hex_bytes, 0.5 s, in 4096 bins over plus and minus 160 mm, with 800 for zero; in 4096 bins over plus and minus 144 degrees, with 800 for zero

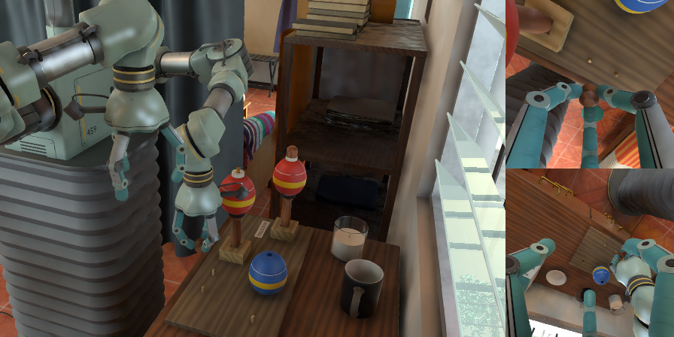R -166 334 643, 0 100 0, 30 0 95, 96, tips 0 -56 146, 48 28 146, -49 28 147. L -85 561 786, 3 100 2, 64 0 -76, 21, tips 0 18 146, 16 -10 146, -16 -9 146. Base. Camera 1570, 2 44 90, 100 -5 0

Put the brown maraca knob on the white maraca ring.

7FF8047FF80080080052880080080080080080080080080098C7A53BC8037FB6E1F4D800800800800800800800800800800800800
